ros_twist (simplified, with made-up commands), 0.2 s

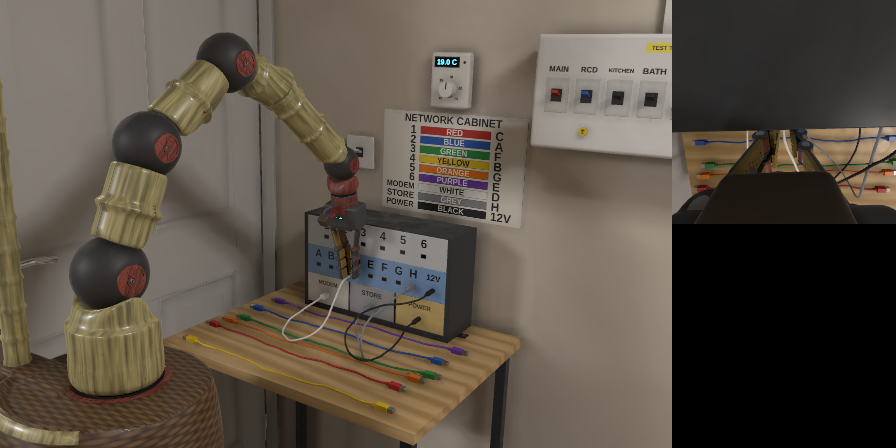R 698 -88 138, 18 0 -98, -7 -100 -1, 14. Camera -710 -880 678, 83 49 -25, 51 -86 1

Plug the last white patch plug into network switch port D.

twist: {linear: {x: -0.006, y: 0.000, z: 0.004}, angular: {x: 0.00, y: 0.00, z: 0.00}}
gripper: {position: 0.023}
